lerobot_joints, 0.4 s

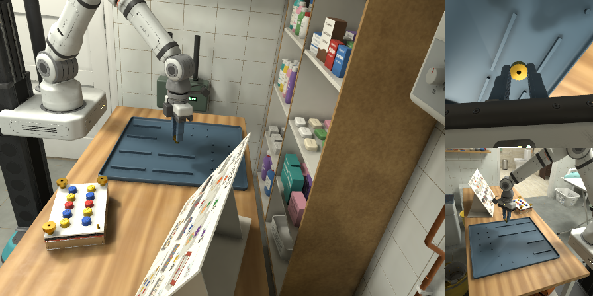R joints 29 31 98 0 51 -60, 541 -268 109, 0 0 -100, 52 -86 0, 23. Torso joints 485. Base. Camera 643 -1196 614, 4 86 -50, 99 1 10
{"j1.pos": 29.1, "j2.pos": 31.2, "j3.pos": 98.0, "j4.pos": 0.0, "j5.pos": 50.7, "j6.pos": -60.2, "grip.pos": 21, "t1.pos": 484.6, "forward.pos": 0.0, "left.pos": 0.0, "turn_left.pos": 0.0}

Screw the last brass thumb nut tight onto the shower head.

{"j1.pos": 39.1, "j2.pos": 33.7, "j3.pos": 92.2, "j4.pos": -0.1, "j5.pos": 54.1, "j6.pos": -90.0, "grip.pos": 17, "t1.pos": 484.6, "forward.pos": 0.0, "left.pos": 0.0, "turn_left.pos": 0.0}
